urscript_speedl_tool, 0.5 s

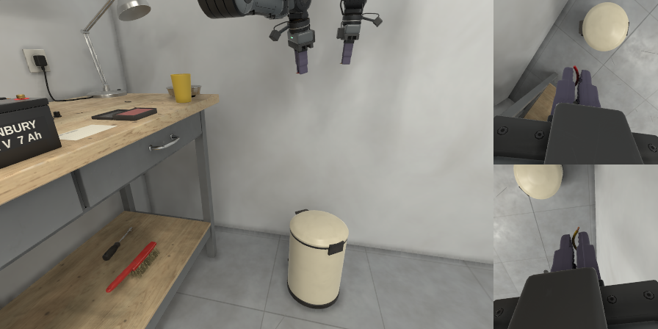R 385 22 1070, -2 100 6, 17 -6 98, 9. L 190 42 938, 18 95 25, 22 21 -95, 9. Base. Camera 1052, -1 39 92, 100 3 0

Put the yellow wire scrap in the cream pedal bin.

speedl(in_tool([0.000, 0.000, 0.000, 0.00, 0.00, 0.00]), a=5) # right
rq_move(234) # right
speedl(in_tool([0.000, 0.000, 0.000, 0.00, 0.00, 0.00]), a=5) # left
rq_move(234) # left
set_base([-0.028, -0.041, -0.135])
